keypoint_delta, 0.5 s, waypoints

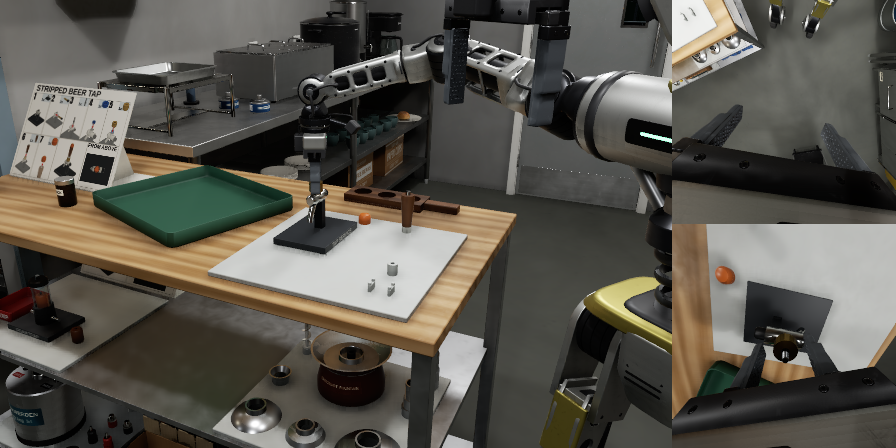R -45 417 1289, 0 100 0, -2 0 -100, 54. L 151 106 583, 0 100 0, 47 0 -88, 110. Base. Camera 1406, 0 37 93, 100 0 0

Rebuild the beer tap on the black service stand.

R521474503478501496521500502 L500500500 B500500500
